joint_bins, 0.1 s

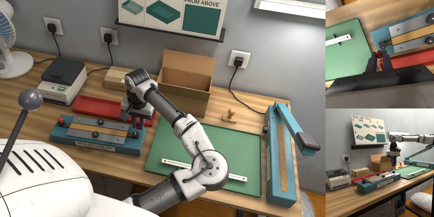R joints 59 107 -79 112 111 -94 55, 677 -1 128, -1 0 -100, 0 100 0, 17. Torso joints 503. Base. Camera 58 -219 945, 66 14 -74, 26 -97 5

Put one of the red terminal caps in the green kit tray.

132 125 127 123 125 127 119 22 128 128 128 128
